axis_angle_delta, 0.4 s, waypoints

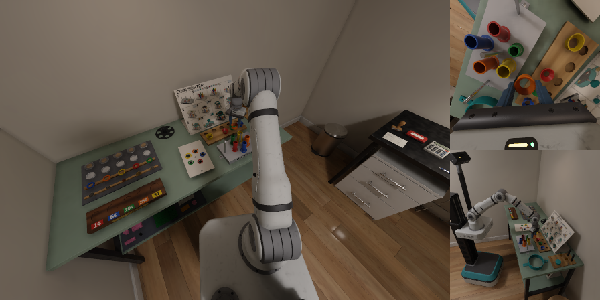R 703 -22 127, 0 1 -100, 52 86 0, 43. Base. Camera 0 139 748, 63 -9 -77, -14 -99 0

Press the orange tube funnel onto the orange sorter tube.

position: -6.6 -5.1 2.9; rotation: -0.45 -0.08 0.89 0.8; gripper: 3.5
